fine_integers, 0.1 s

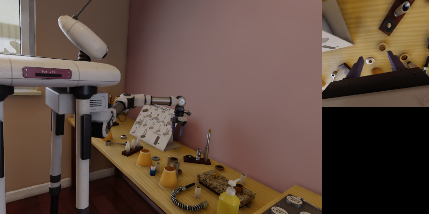R 858 59 196, 1 0 -100, 3 -100 0, 69. Base. Camera -179 -918 637, 65 74 -19, 76 -65 9
85792,5939,19600,31375,520,81,6857,0,0,0

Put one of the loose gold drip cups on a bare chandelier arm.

85675,5963,19735,31371,529,117,6857,1833,555,-441
